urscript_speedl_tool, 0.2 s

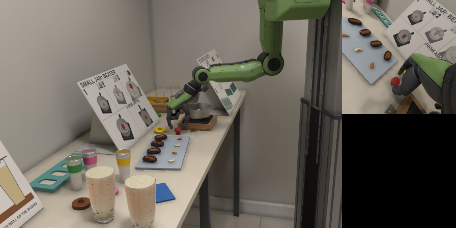R 7 469 1430, 0 100 0, -99 0 -13, 24, tips 14 20 124, 15 74 126, 6 43 74, -10 41 66. Base. Camera 510, -1 28 96, 100 5 0

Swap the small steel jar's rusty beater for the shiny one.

speedl(in_tool([-0.001, -0.001, 0.053, 0.00, 0.00, 0.00]), a=5)
rq_move(190)
set_thumb([0.000, 0.000, 0.000])
set_index([0.000, 0.000, 0.000])
set_middle([0.000, 0.000, 0.000])
set_ring([0.000, 0.000, 0.000])
set_base([0.000, 0.000, 0.00])
